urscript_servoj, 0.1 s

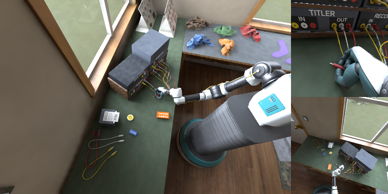R joints 12 11 73 -26 -52 99, 536 -399 -3, 49 10 -87, 22 -98 1, 2, tips 18 33 107, 19 57 109, 7 44 74, -10 40 66, -21 39 59. Torso joints 366. Base. Camera 786 149 1054, -13 -46 -88, -98 20 3
servoj([0.2154, 0.1955, 1.2658, -0.4609, -0.8999, 1.7339])
rq_move(249)
set_thumb([0.018, 0.033, 0.107])
set_index([0.019, 0.057, 0.109])
set_middle([0.007, 0.044, 0.074])
set_ring([-0.010, 0.040, 0.066])
set_little([-0.021, 0.039, 0.059])
set_torso([0.366])
set_base([0.000, 0.000, 0.0000])

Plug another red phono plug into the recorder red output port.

servoj([0.2136, 0.1952, 1.2602, -0.4593, -0.8939, 1.7395])
rq_move(255)
set_thumb([0.018, 0.038, 0.104])
set_index([0.020, 0.052, 0.105])
set_middle([0.007, 0.043, 0.073])
set_ring([-0.010, 0.040, 0.064])
set_little([-0.021, 0.040, 0.058])
set_base([0.000, 0.000, -0.0002])
